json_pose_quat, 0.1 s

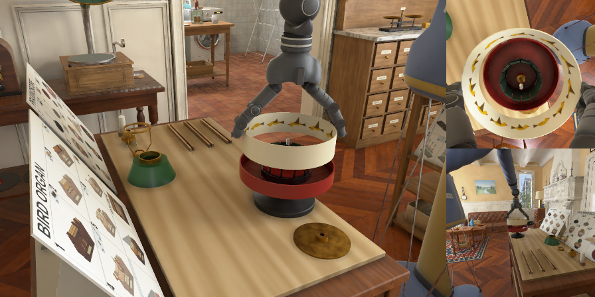R 689 70 182, 1 -1 -100, -97 23 -1, 152, tips 0 -112 163, 15 112 164, -15 112 164. Camera 1068 732 493, -30 -86 -42, -94 33 0
{"arm": {"position": [0.689, 0.070, 0.182], "rotation": [0.000, -0.619, 0.785, -0.006], "gripper": 0.152, "thumb": [0.000, -0.112, 0.163], "index": [0.015, 0.112, 0.164], "middle": [-0.015, 0.112, 0.164]}}

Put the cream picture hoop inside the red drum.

{"arm": {"position": [0.689, 0.071, 0.163], "rotation": [0.003, -0.620, 0.785, -0.004], "thumb": [0.000, -0.108, 0.166], "index": [0.015, 0.108, 0.166], "middle": [-0.015, 0.107, 0.167]}}
